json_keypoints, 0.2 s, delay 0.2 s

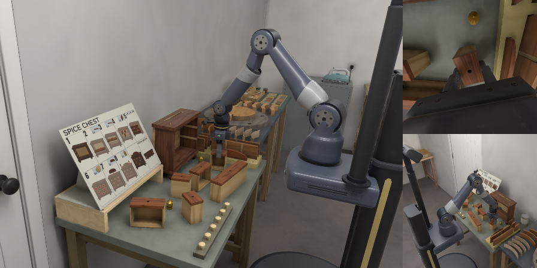R 493 -95 84, -1 0 -100, 19 -98 0, 47. Base. Camera 106 1233 685, 32 -88 -35, -93 -36 5
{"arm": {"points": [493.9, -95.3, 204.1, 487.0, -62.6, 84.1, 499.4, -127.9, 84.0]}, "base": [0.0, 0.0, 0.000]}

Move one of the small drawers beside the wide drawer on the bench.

{"arm": {"points": [470.8, -39.5, 233.6, 465.4, -12.4, 113.7, 475.1, -66.4, 113.6]}, "base": [0.1, 0.0, 0.000]}
